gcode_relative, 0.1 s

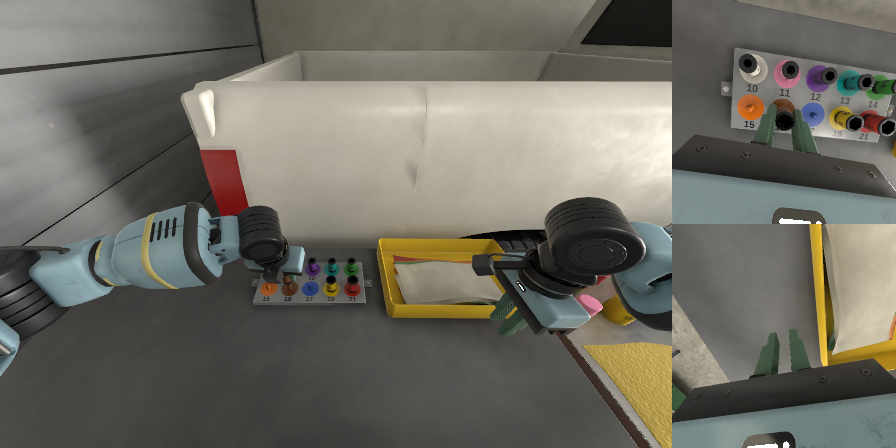R 393 -296 128, -1 0 -100, 100 0 -1, 15. L 541 120 67, 31 -3 -95, -9 -100 0, 22. Base. Head 0 40. Camera 201 0 516, 77 0 -64, 0 -100 0

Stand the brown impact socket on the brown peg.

T2 G91 G1 X0.1 Y-0.1 Z-2.3 A0.0 B0.0 C0.0 S14.0
